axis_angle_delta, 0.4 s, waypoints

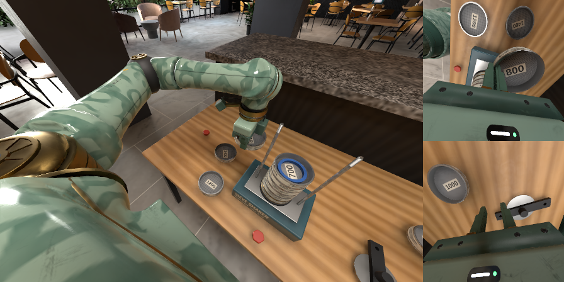R 536 -401 114, -1 0 -100, -100 -2 1, 30. L 456 161 226, 2 -1 -100, 99 11 2, 3. Base. Camera 159 51 575, 51 43 -74, 64 -77 0

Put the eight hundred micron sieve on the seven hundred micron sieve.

right position: 5.7 -3.0 -2.4; rotation: -0.02 -0.02 -1.00 17.0
left position: -9.2 -2.1 3.9; rotation: 0.12 0.28 -0.95 2.3; gripper: 0.0
base: 0.0 0.0 0.0
